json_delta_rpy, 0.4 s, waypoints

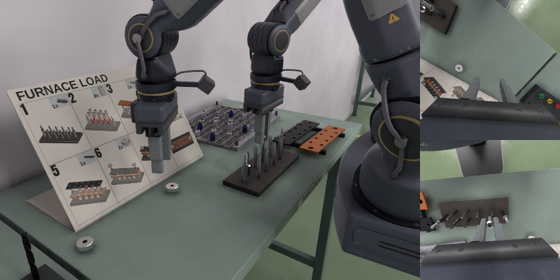R 361 38 122, 0 0 -100, 8 100 0, 16. L 459 292 146, 0 0 -100, -40 92 0, 44. Base. Camera 100 716 418, 47 -79 -39, -86 -51 -1

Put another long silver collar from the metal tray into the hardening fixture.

{"right": {"position": {"x": -3.1, "y": 5.7, "z": -11.9}, "rotation": {"roll": 0.2, "pitch": 0.0, "yaw": 0.0}, "grip": 0.00}, "left": {"position": {"x": -0.2, "y": 0.1, "z": 0.1}}, "base": {"forward": 0.0, "left": -0.1, "turn_left": 0.0}}
